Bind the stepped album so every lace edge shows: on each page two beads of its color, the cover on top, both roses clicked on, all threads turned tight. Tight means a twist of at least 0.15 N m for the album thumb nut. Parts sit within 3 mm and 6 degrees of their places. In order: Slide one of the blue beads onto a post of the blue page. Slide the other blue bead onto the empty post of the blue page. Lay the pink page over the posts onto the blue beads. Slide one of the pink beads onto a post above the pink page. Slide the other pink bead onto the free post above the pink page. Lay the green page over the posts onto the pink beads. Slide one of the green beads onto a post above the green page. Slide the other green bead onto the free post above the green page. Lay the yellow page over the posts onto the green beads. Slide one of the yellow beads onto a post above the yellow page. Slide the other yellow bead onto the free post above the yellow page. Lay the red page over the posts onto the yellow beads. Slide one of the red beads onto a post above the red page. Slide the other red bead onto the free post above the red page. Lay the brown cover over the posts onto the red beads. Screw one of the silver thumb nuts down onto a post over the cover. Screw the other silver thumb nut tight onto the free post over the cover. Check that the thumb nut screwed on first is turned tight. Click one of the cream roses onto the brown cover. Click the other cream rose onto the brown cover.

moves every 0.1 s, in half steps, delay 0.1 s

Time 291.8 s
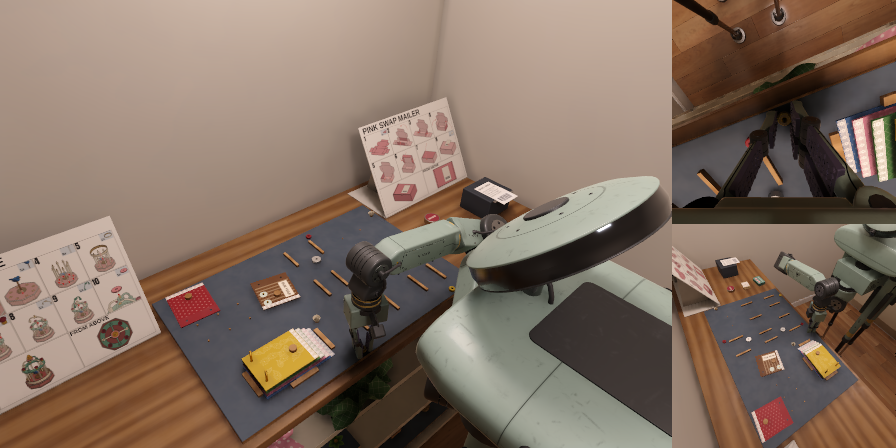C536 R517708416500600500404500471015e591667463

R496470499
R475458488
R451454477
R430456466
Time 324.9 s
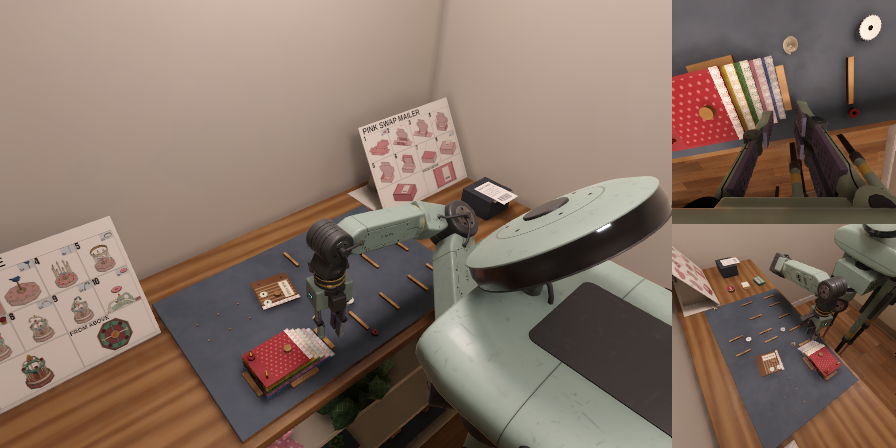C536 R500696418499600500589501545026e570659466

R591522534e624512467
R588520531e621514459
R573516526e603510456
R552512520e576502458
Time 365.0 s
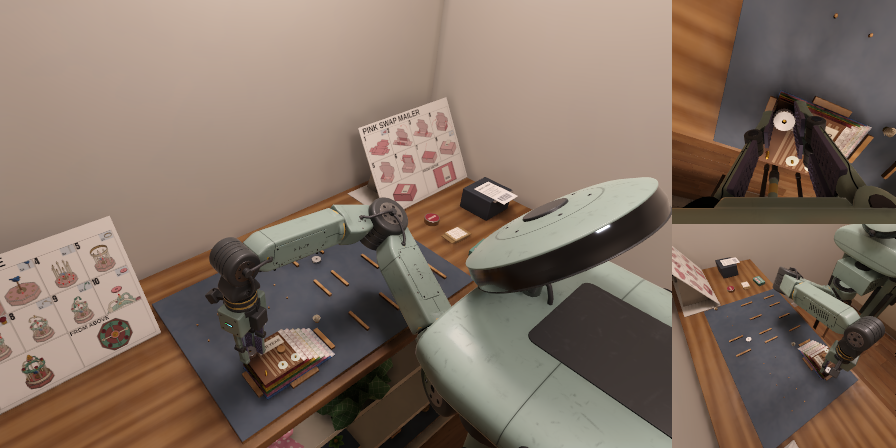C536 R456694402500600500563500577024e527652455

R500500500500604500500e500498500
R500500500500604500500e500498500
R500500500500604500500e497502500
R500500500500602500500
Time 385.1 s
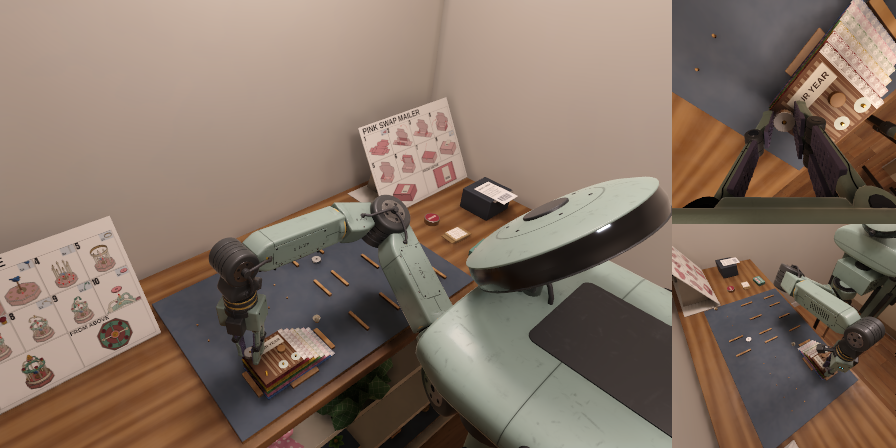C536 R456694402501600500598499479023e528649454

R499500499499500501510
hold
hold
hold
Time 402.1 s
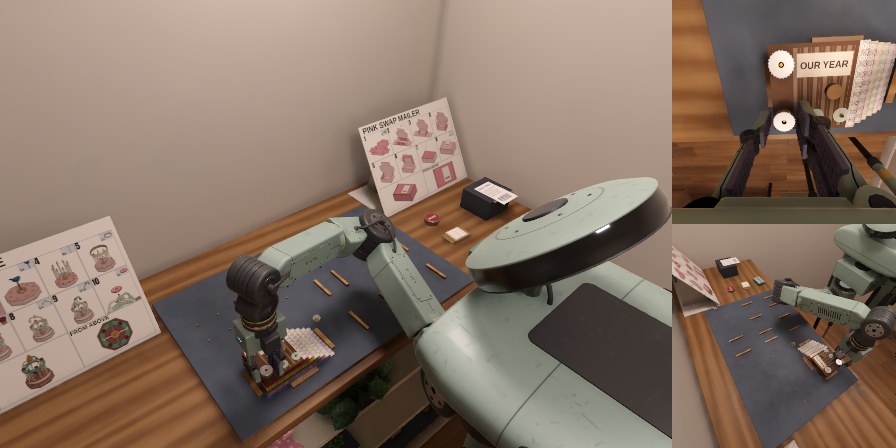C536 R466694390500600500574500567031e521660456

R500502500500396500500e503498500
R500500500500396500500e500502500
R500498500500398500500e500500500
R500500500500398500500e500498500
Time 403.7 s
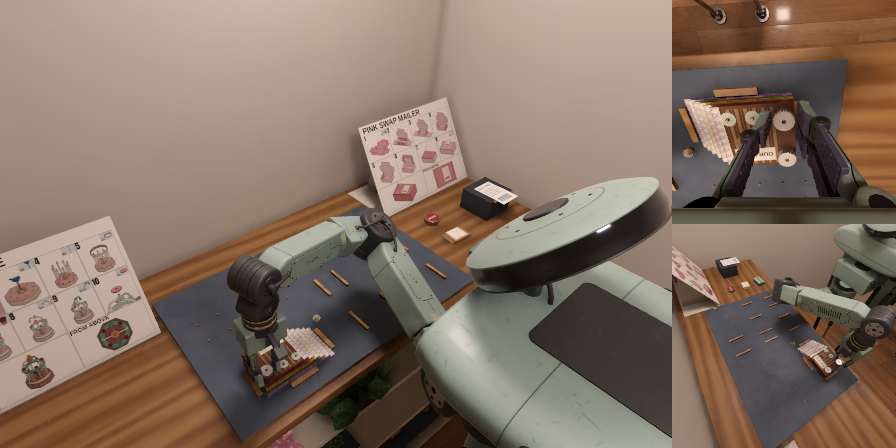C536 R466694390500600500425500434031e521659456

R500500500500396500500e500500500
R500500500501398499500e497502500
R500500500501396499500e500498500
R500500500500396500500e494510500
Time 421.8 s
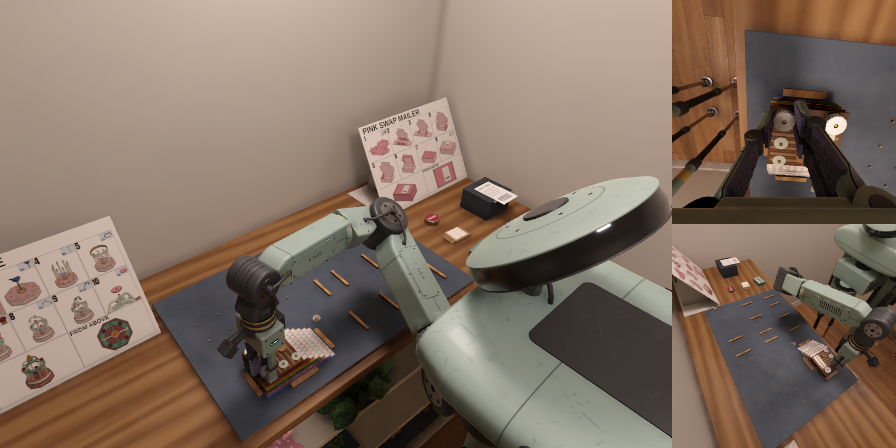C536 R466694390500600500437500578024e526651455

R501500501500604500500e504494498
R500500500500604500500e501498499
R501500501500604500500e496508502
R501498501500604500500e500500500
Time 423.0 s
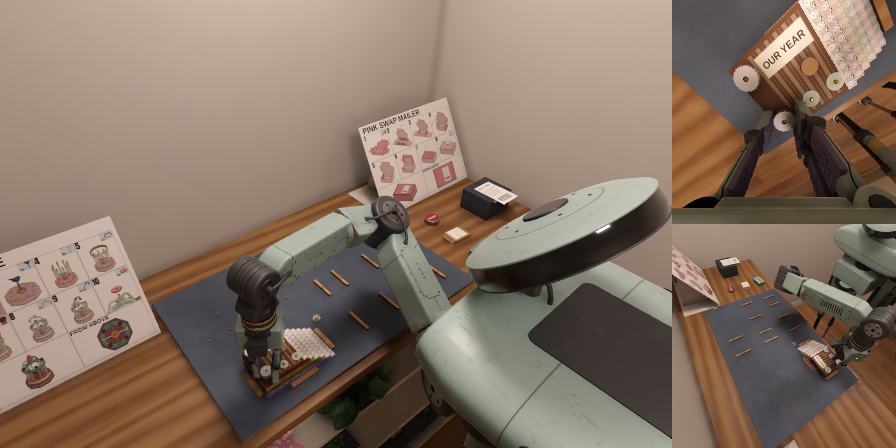C536 R466694390500600500600500491024e527650454

hold
hold
R500500500499500501510
R500500500499500501508
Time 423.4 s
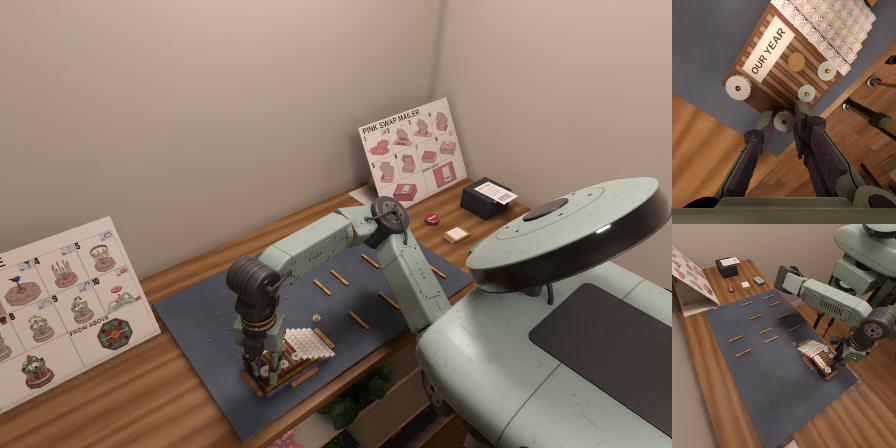C536 R466694390500600500598500479024e527650454

R500500500500500500500
R501500499
R500500500500484500500
R500500500500444500500
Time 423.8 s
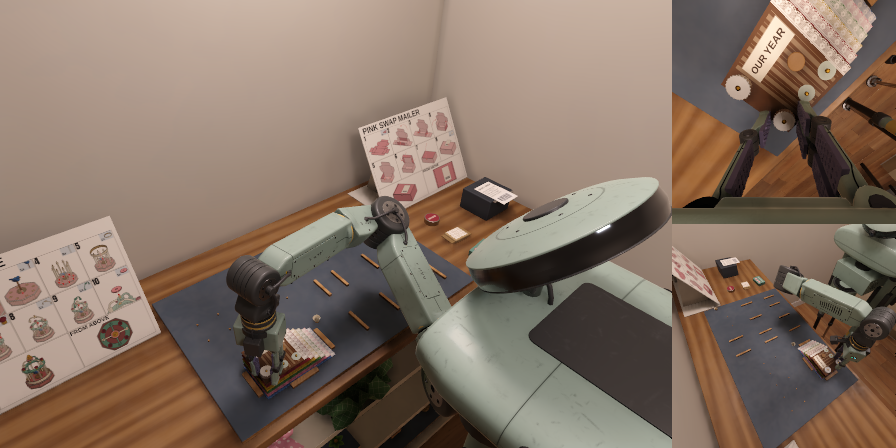C536 R466694390500600500598500481032e527651455

R500500500500412500500e471548511
R500500500500398500500
R500500500500398500500e486524503
R500500500500396500500e494508500
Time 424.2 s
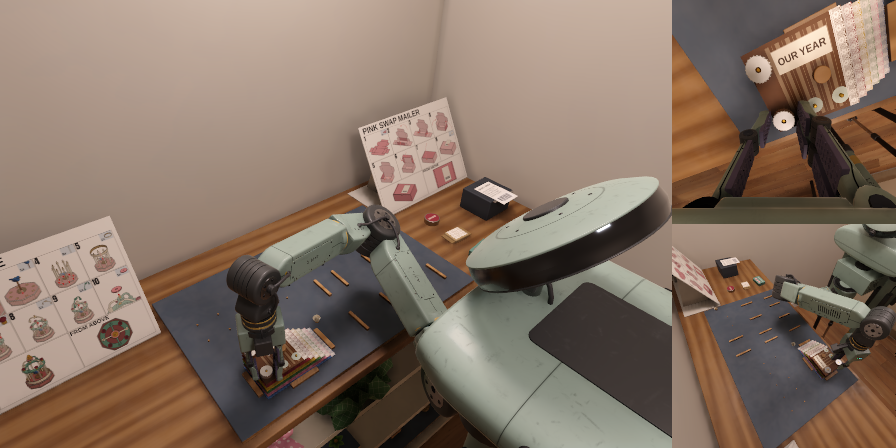C536 R466694390500600500590500544032e522659456

R500500500501398501500e499500499
R500500500500396500500e500500500
R500500500500396500500e497504500
R500500500500396500500e503496500
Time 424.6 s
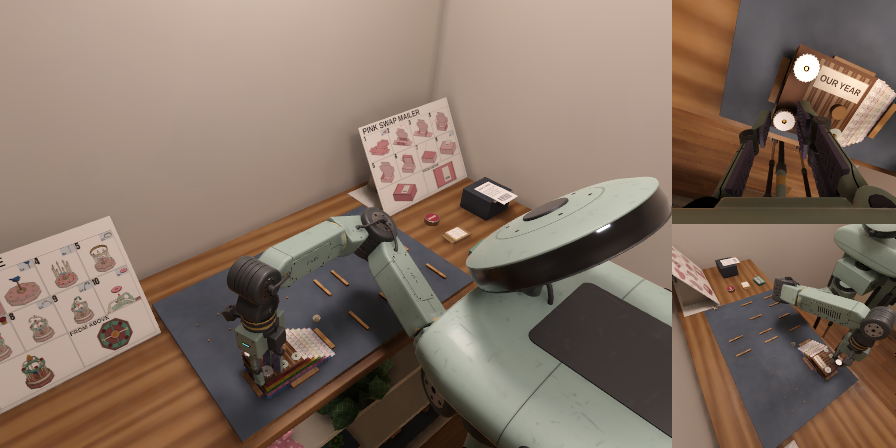C536 R466694390500600500542500591032e522659456

R500502500500398500500e500500500
R500500500500398500500e500500500
R500500500500398500500e500500500
R500500500501398501500e497504500
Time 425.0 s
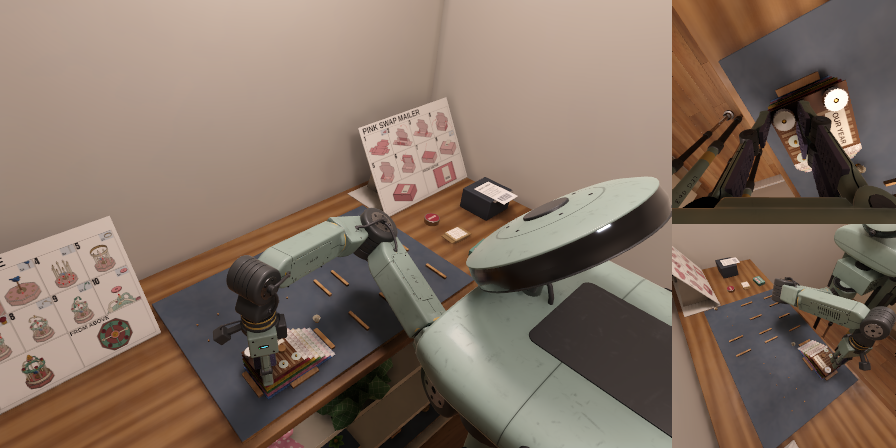C536 R466694390500600500456500590032e521659456

R500500500500398500500e501496499
R500500500500396500500e500500500
R501500501500396500500e500502500
R500500500500394500500e500500500
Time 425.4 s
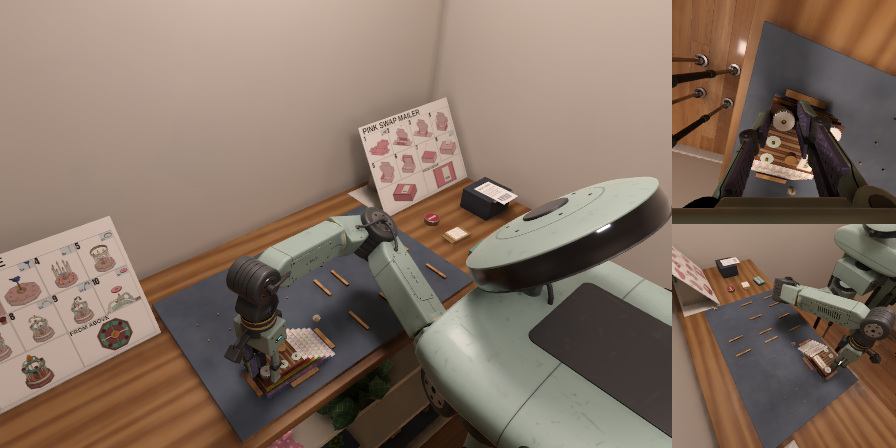C536 R466694390500600500406500535032e521660457

R500500500500394500500e497504500
R500500500500396500500e500498500
R500500500500396500500e499500499
R500500500501396501500e501496499
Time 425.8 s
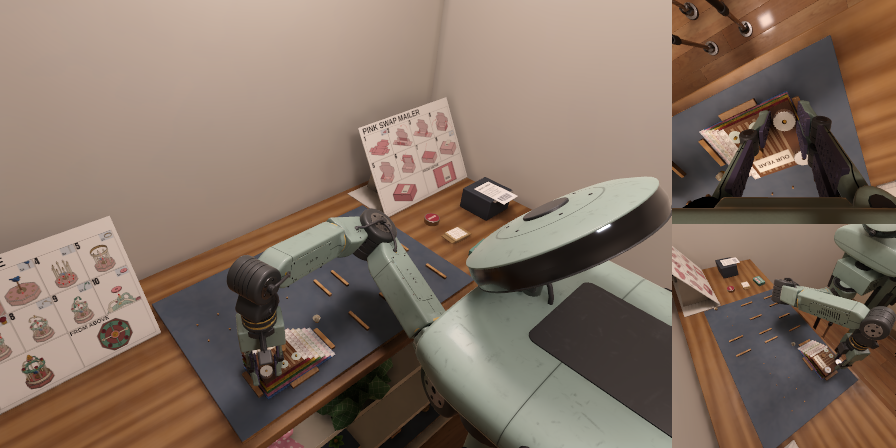C536 R466694390500600500409500458032e521660457

R500500500500398500500e501498499
R500500500500398500500e497504500
R500500500500396500500e500498500
R500500500500394500500e499500499
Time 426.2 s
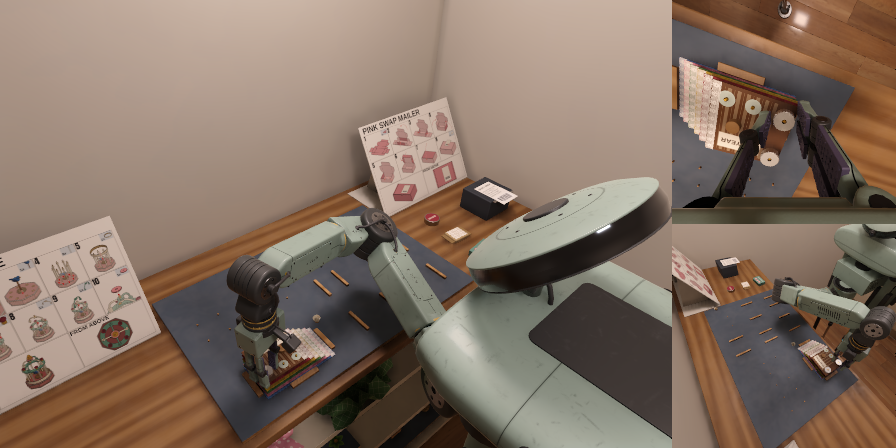C536 R467694390500600500455500410032e521660457

R500500500501396501500e499500499
R500500500500396500500
R500500500500412500500e483526501
R500502500500452500500
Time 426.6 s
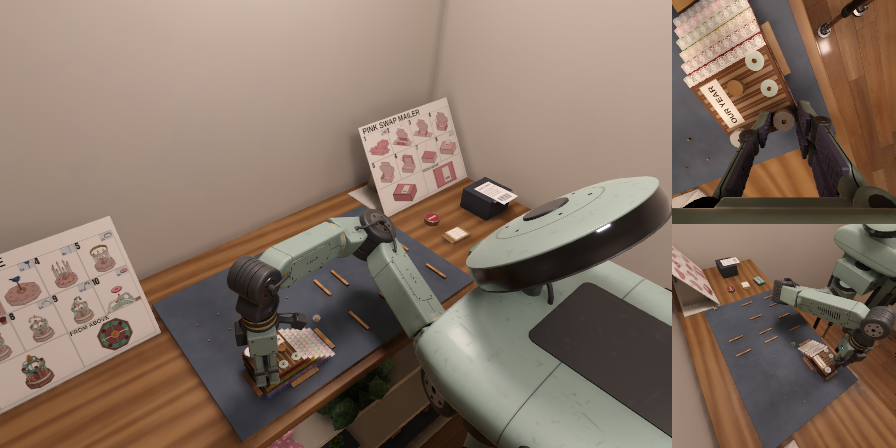C536 R467694390500600500532500405032e520662457

R500500500
hold
hold
R500500500500500500468
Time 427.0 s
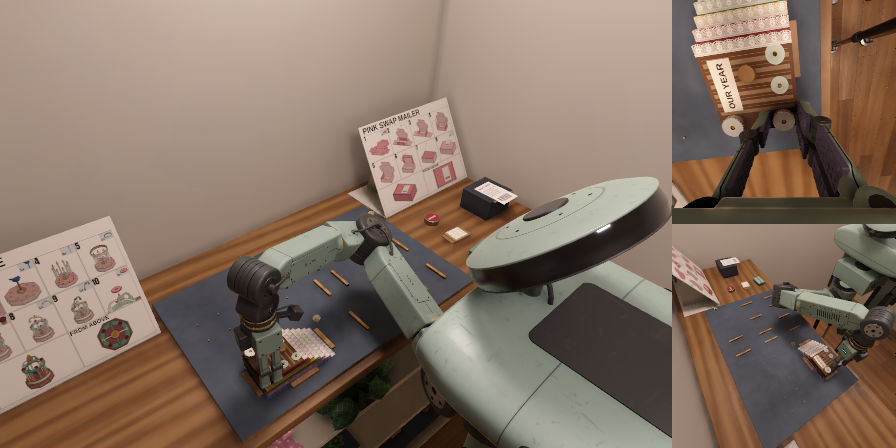C536 R466694390500600500552500414032e519664457

hold
hold
hold
hold
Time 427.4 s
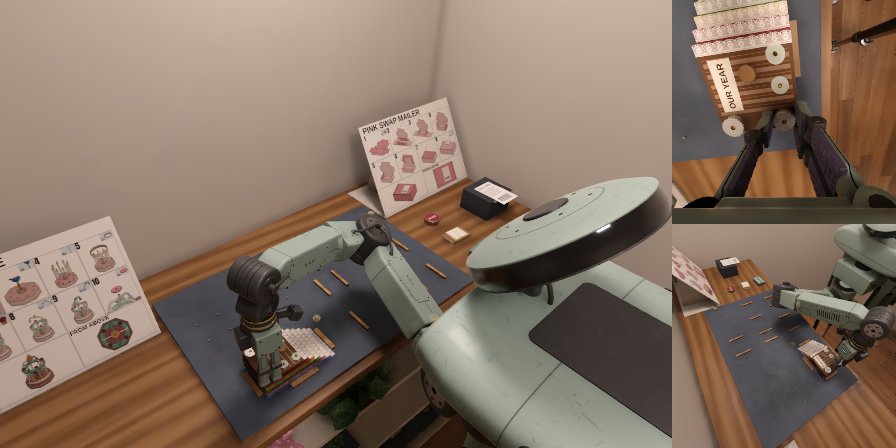C536 R466694390500600500552500414024e519664457

hold
hold
hold
R500500500500516500500
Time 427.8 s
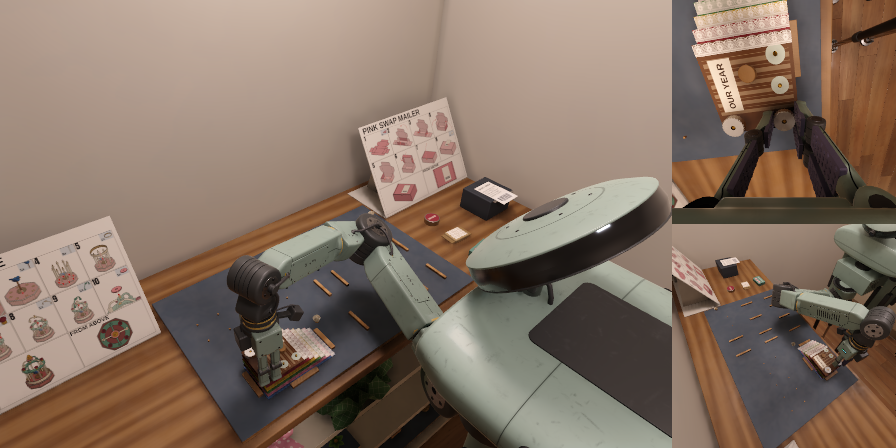C536 R466694390500600500552500414023e519664457

R500500500500556500500
R500500500500590500500
R500500500500602500500
R500500500500602500500
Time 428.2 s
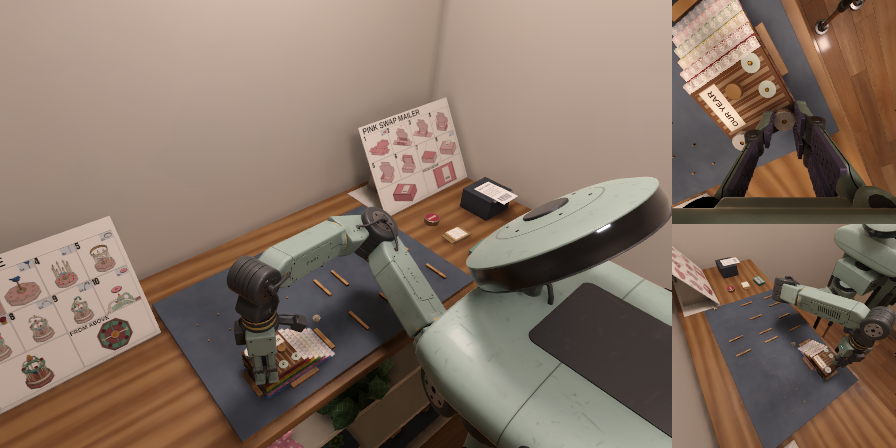C536 R466694390500600500507500400023e522659456

R500500500500604500500e521462492
R500500500500602500500e514476494
R500500500500602500500e504494498
R500500500500604500500e496508502
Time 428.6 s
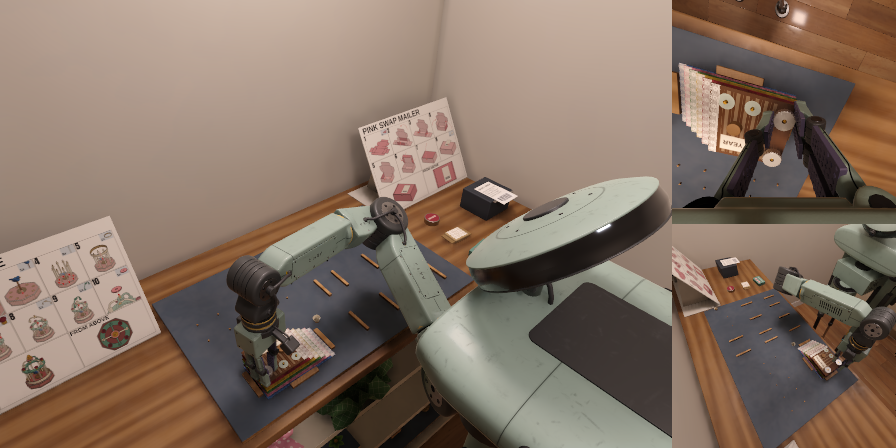C536 R466694390500600500435500424023e526651455

R500500500500604500500e500500500
R500500500500606500500e500500500
R500500500500604500500e503496500
R500500500499592501500e499504501
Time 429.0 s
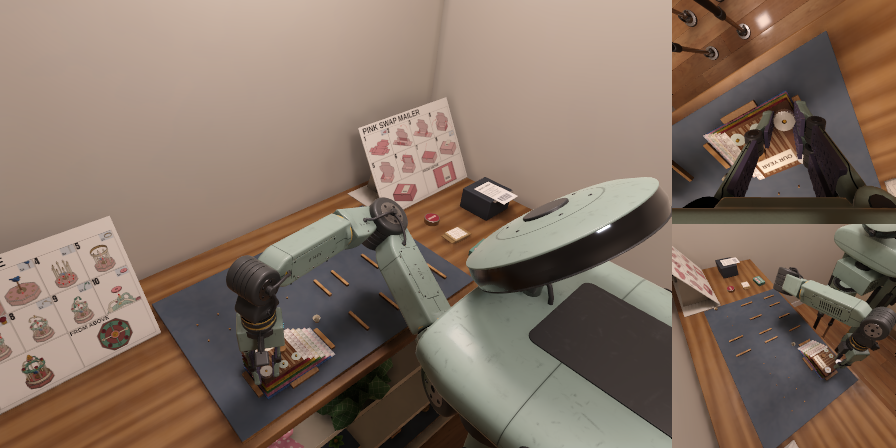C536 R466694390500600500400500503023e526651455

R500500500500566500500
R500500500500544500500e503496500
R500500500501536501500e497508503
R500500500501536501500e493514505
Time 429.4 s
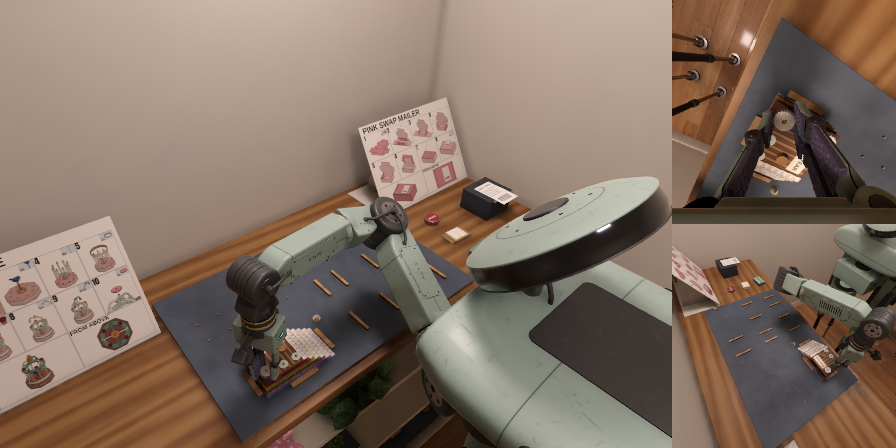C536 R466694390500600500409500541023e526651455

R500500500500534500500
R500500500500544500500e507488498
R500500500500572500500e506494500
R500500500500584500500e507492498
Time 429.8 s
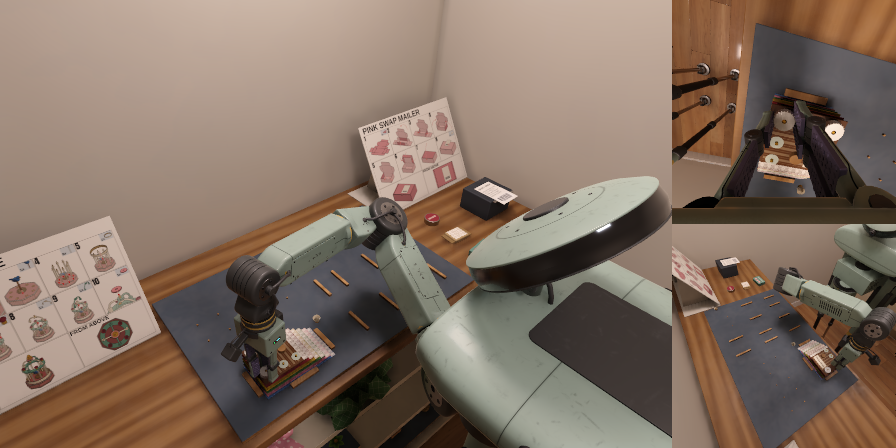C536 R466694390500600500425500566023e526651455

R500500500501564501500e501500501
R500500500501544501500e496508504
R500500500500536500500
R501500501500534500500e504494498
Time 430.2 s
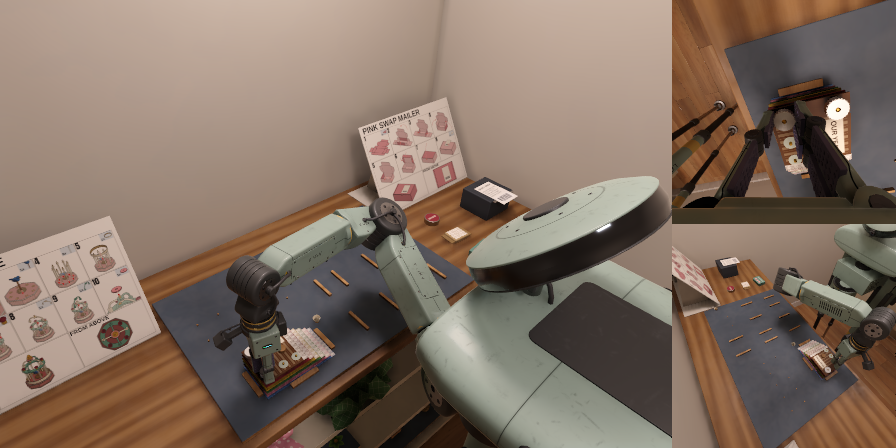C536 R466694390500600500461500592023e526651455

R501500501500534500500e499506501
R501500501500534500500e494512503
R500500500500534500500
R500500500500534500500
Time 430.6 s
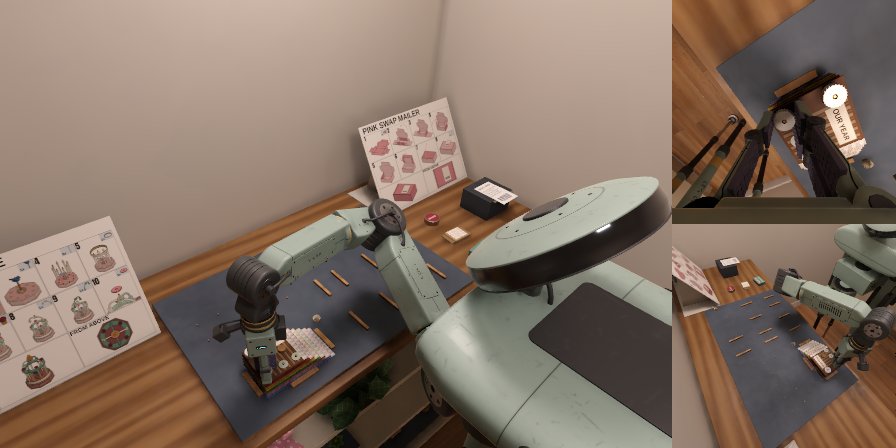C536 R466694390500600500486500599023e526652455

R500500500500536500500e507490498
R501500501500536500500e499506501
R501500501500534500500e494512503
R500500500500494500500e501496499
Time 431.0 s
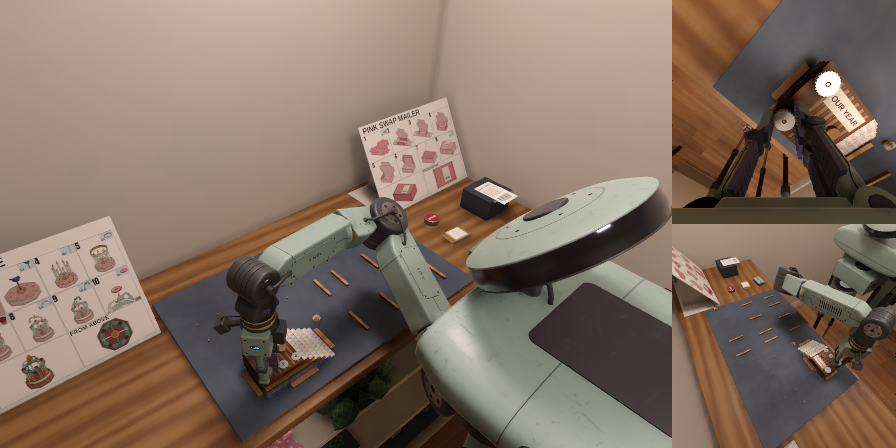C536 R466694390500600500515500599023e526652455

R500500500500478500500
hold
hold
hold
R500500500500522500500e496506502
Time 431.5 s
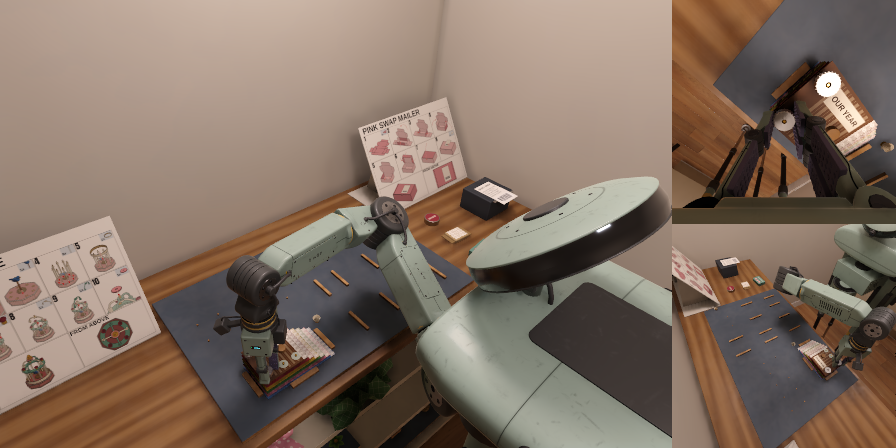C536 R466694390500600500506500600023e527650455

R500500500500546500500e494508503
R500500500500556500500
R500500500500552500500e504494498
R500500500500534500500
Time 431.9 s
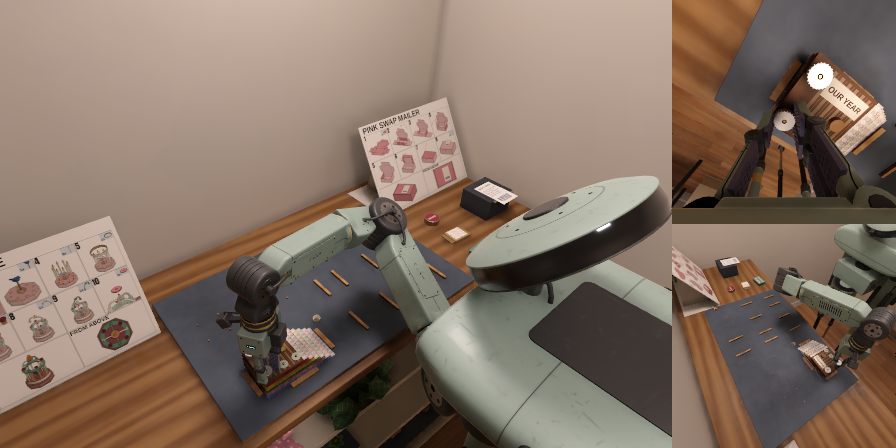C536 R466694390500600500537500593023e527650455

hold
R500500500500504500500
hold
hold
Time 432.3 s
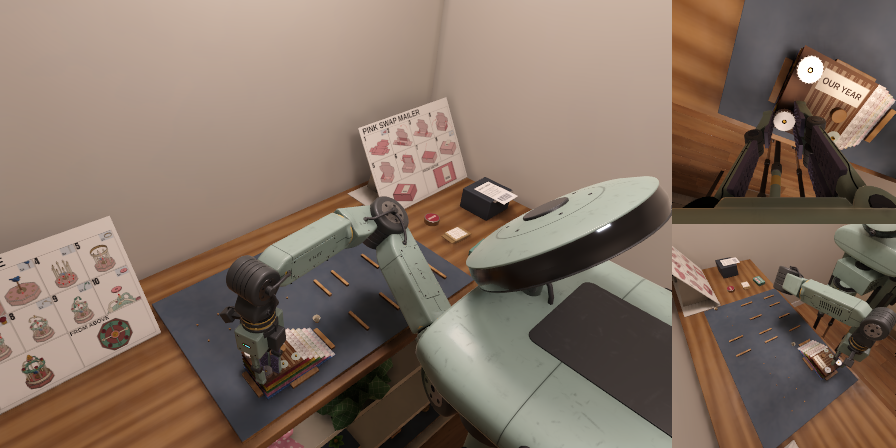C536 R466694390500600500546500589023e527650455

R500500500500500500510
hold
hold
hold
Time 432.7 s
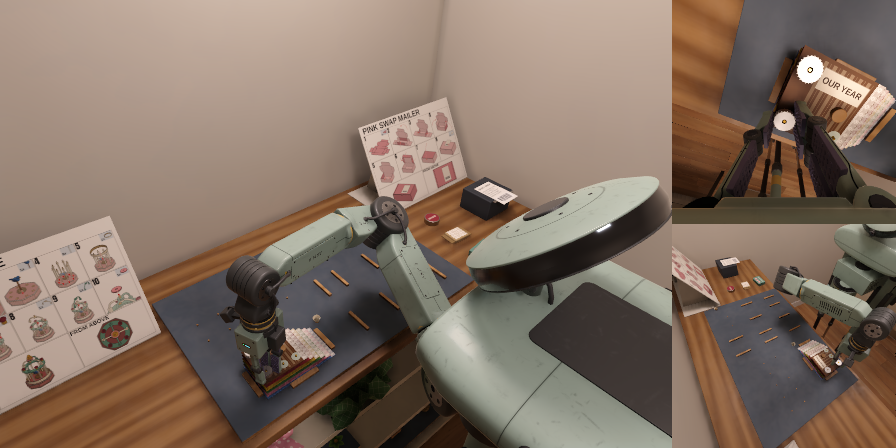C536 R466694390500600500546500589028e527650455

hold
hold
hold
hold
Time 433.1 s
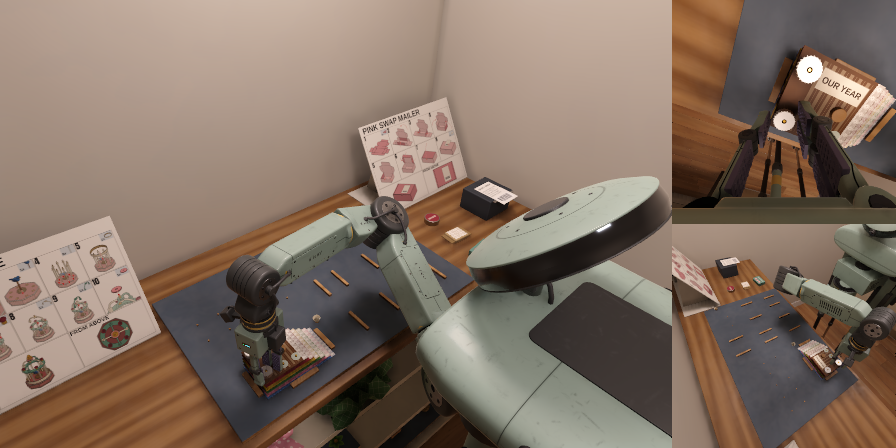C536 R466694390500600500546500589033e527650455

hold
R500498500
R500496500500500500466
hold
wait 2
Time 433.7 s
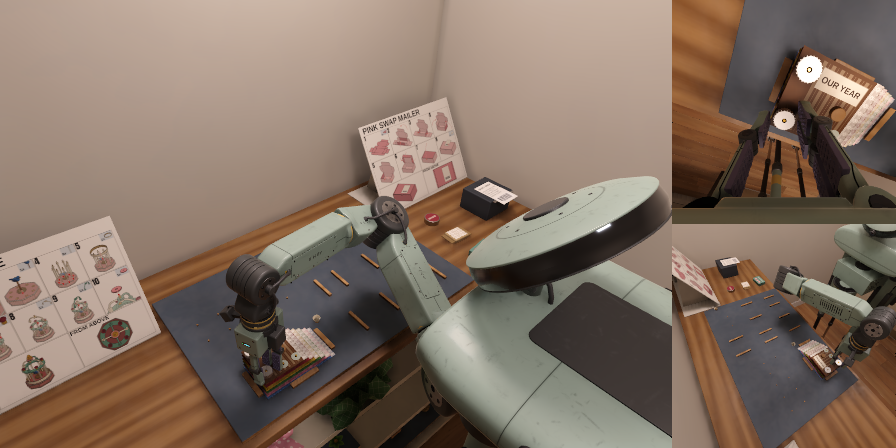C536 R466694390500600500546500589034e527650455

hold
hold
hold
hold
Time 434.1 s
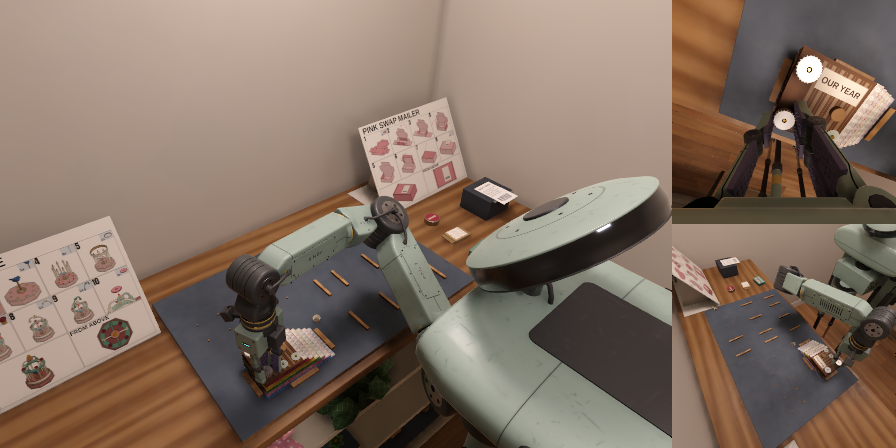C536 R466694390500600500546500589024e527650455

hold
hold
hold
hold
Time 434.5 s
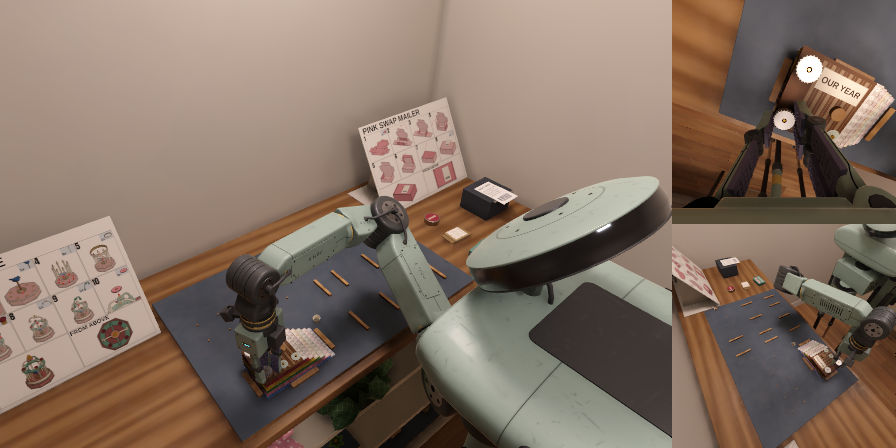C536 R466694390500600500547500589024e527650455

R500500500500508500500
R500500500500514500500
hold
R500500500500504500500
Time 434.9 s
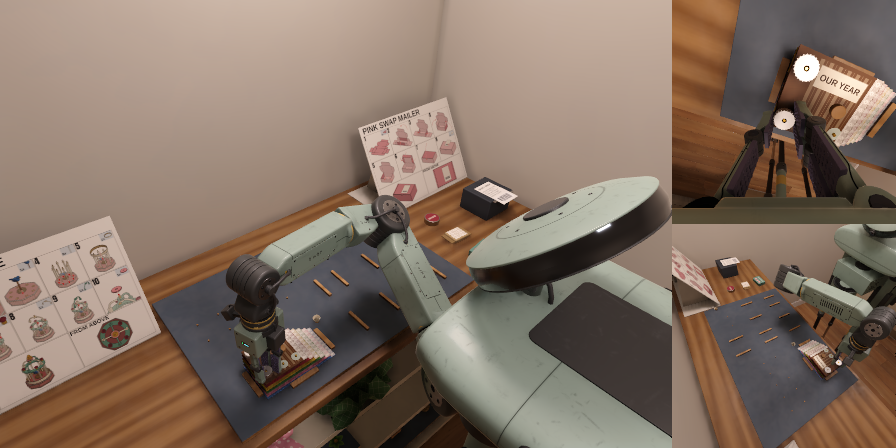C536 R466694390500600500551500586024e527649454

hold
hold
R500500500500524500500e489520506
R500500500500548500500e492516506
R500500500500554500500e500500500
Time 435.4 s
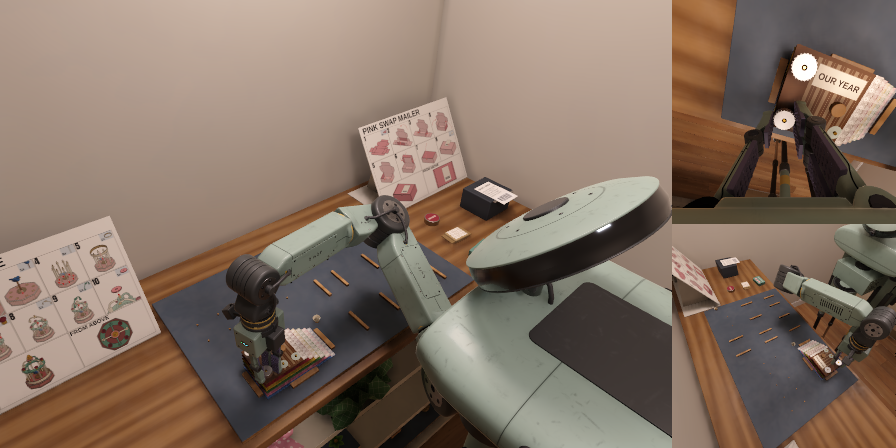C536 R466694390500600500558500581024e526651455

R500500500500556500500e499504501
R500500500500558500500e500500500
R500500500500556500500
R501500499500540500500e507490498
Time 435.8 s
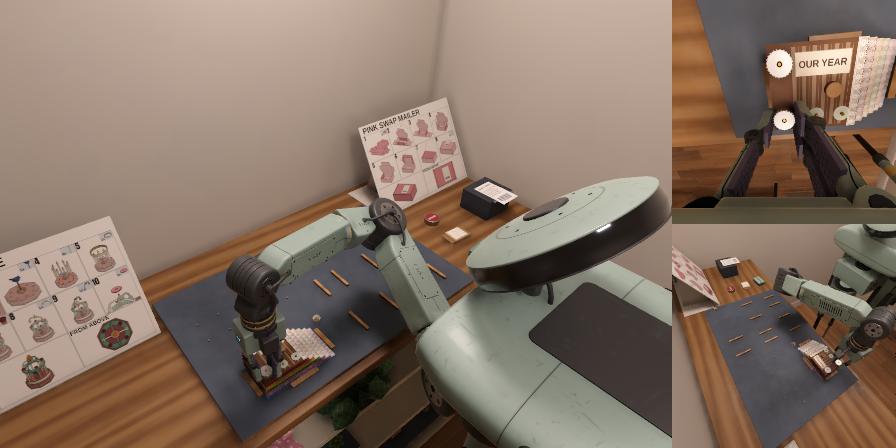C536 R466694390500600500586500551024e526651455

R501500499500526500500e499504501
R500500500500496500500e500500500
Re504494498
hold
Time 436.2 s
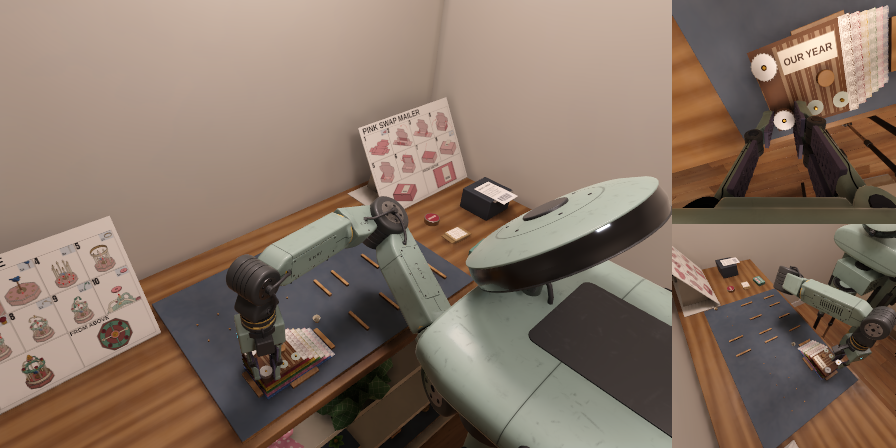C536 R466694390500600500593500536024e527650455

hold
hold
R499500501500540500500e494510503
R499500501500576500500e501496499
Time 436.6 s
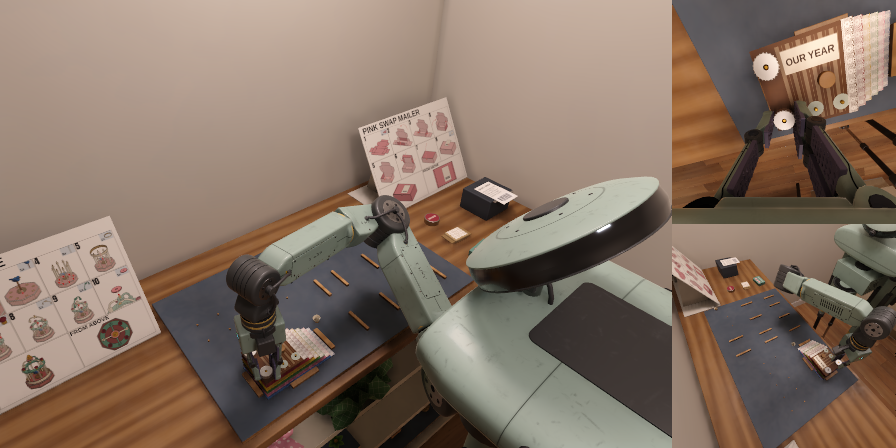C536 R466694390500600500596500527024e527650455

R500500500500558500500
hold
R501500499500506500500
hold
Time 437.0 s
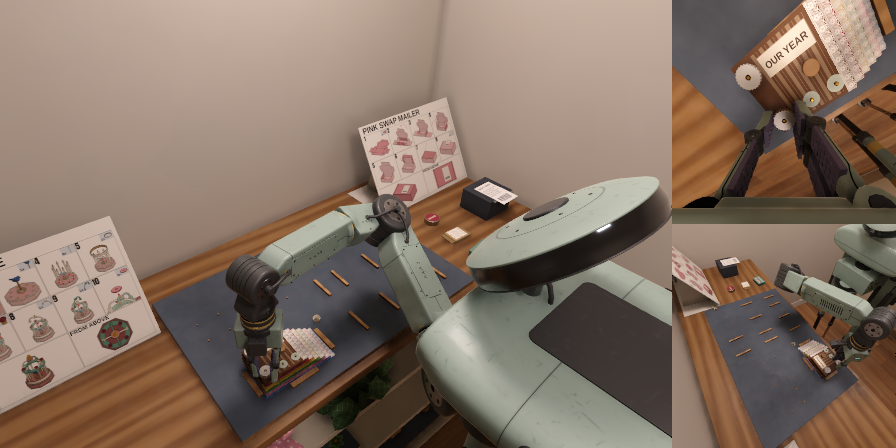C536 R466694390500600501600500502024e528648454

hold
R501500499500502500512
hold
hold
hold
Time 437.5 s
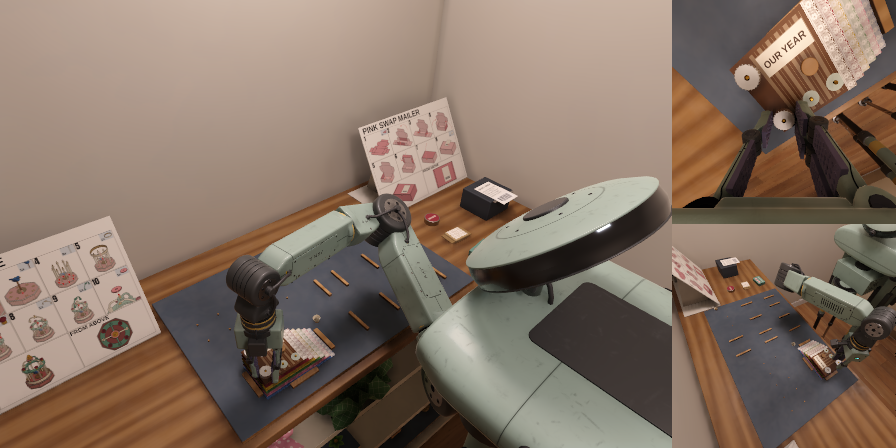C536 R466694390500600501600500501031e528648454

hold
hold
R500490500499484499500
R500480500499466499500
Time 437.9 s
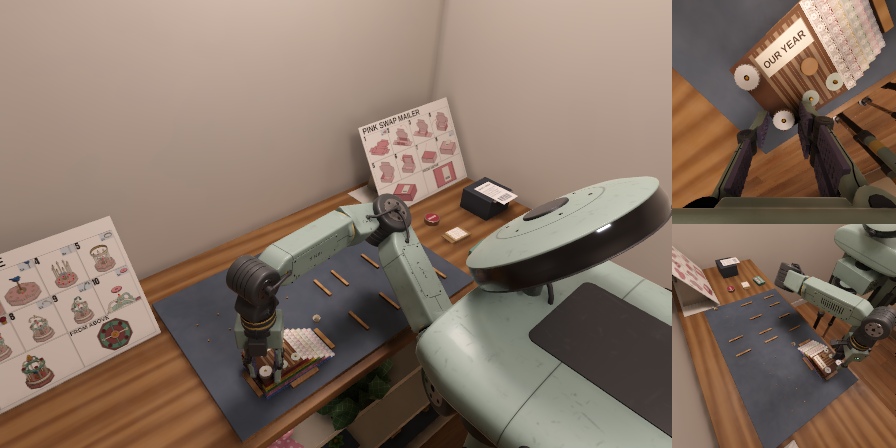C536 R466694390500600501600500503036e528648454

R497478503500460500500
R495480506501462501500
R488484513500462500500
R480490525500462500500e483526506
